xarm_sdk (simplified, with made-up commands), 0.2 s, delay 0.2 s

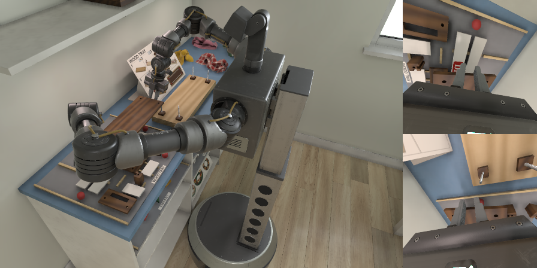R 543 -89 154, 25 10 -96, -97 2 -25, 20. L 536 389 154, 25 -9 -96, 97 5 24, 20. Base. Camera -105 886 948, 27 -69 -67, -92 -38 3
right.set_servo_cartesian([542.6, -88.8, 154.1, -165.6, 5.9, -89.9])
right.set_gripper_position(158)
left.set_servo_cartesian([535.9, 389.1, 154.2, 165.8, 5.9, 91.4])
left.set_gripper_position(157)
base.move(0.0, 0.0, 0.0)

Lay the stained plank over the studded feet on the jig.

right.set_servo_cartesian([496.6, -105.6, 168.6, -165.9, 7.3, -89.6])
right.set_gripper_position(159)
left.set_servo_cartesian([491.3, 357.7, 168.2, 165.9, 7.3, 90.9])
left.set_gripper_position(158)
base.move(-0.1, 0.0, 0.0)
